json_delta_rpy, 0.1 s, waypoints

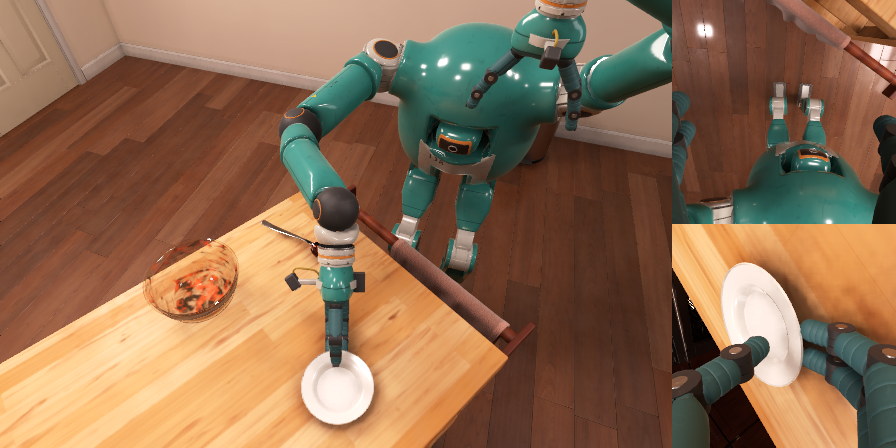R 789 -92 946, 64 23 -74, -70 -25 -67, 21, tips 0 -19 145, 12 19 146, -12 19 146. L 431 88 1223, 0 0 -100, 0 -100 0, 126, tips 0 75 145, 12 -74 147, -12 -74 147. Camera 1056 21 1593, -61 -25 -75, -35 94 -2

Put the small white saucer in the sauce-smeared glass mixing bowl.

{"right": {"position": {"x": -0.3, "y": 0.2, "z": -0.4}, "rotation": {"roll": 0.0, "pitch": 0.6, "yaw": -0.1}, "grip": 0.09, "thumb": {"thumb_x": 0.0, "thumb_y": 5.3, "thumb_z": 0.0}, "index": {"index_x": 0.0, "index_y": -5.1, "index_z": 0.0}, "middle": {"middle_x": 0.0, "middle_y": -6.1, "middle_z": 0.0}}}
